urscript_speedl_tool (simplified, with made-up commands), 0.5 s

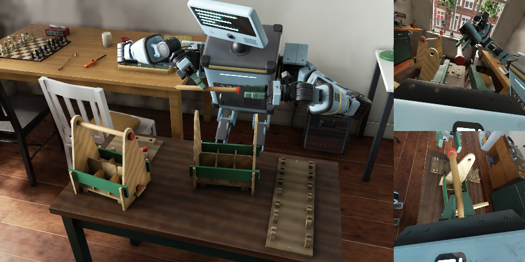R 9 664 1294, 62 59 -52, -13 -57 -81, 17. L 181 671 1263, -99 0 16, 16 0 99, 46. Base. Camera 1010, -1 56 83, 100 2 0

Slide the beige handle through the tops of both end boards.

right: speedl(in_tool([0.000, 0.000, 0.000, 0.00, 0.00, 0.00]), a=5)
right: rq_move(255)
left: speedl(in_tool([0.003, -0.001, 0.062, 0.00, 0.02, 0.00]), a=5)
left: rq_move(148)
set_base([0.000, 0.000, 0.000])
